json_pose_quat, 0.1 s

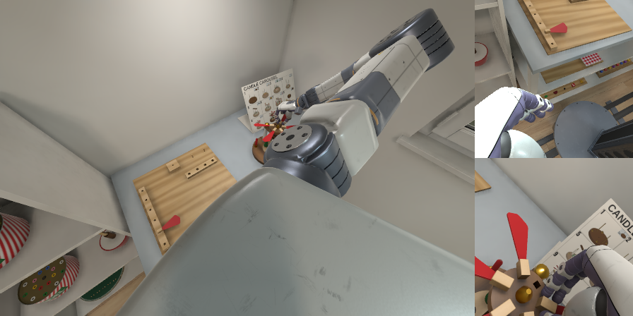R 229 -719 981, 3 0 -100, 99 -15 3, 13, tips 14 31 124, 23 59 126, 6 60 125, -10 43 56, -22 42 51. L 151 333 1036, -57 -36 -74, -79 49 37, 96, tips 15 12 123, 21 -106 124, 4 -106 125, -13 -107 122, -28 -104 102. Base. Head -58 55. Camera 88 -61 1550, 30 -49 -82, -85 -53 0
{"right": {"position": [0.229, -0.719, 0.981], "rotation": [0.010, 0.760, 0.650, 0.009], "gripper": 0.013, "thumb": [0.014, 0.031, 0.124], "index": [0.023, 0.059, 0.126], "middle": [0.006, 0.060, 0.125], "ring": [-0.010, 0.043, 0.056], "little": [-0.022, 0.042, 0.051]}, "left": {"position": [0.151, 0.333, 1.036], "rotation": [0.363, 0.504, -0.783, -0.001], "gripper": 0.096, "thumb": [0.015, 0.012, 0.123], "index": [0.021, -0.106, 0.124], "middle": [0.004, -0.106, 0.125], "ring": [-0.013, -0.107, 0.122], "little": [-0.028, -0.104, 0.102]}, "base": [0.000, 0.000, 0.000], "head": [-1.013, 0.958]}

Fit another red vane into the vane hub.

{"right": {"gripper": 0.015, "index": [0.023, 0.063, 0.126], "middle": [0.006, 0.061, 0.125], "ring": [-0.010, 0.042, 0.058], "little": [-0.022, 0.041, 0.053]}, "head": [-1.011, 0.958]}
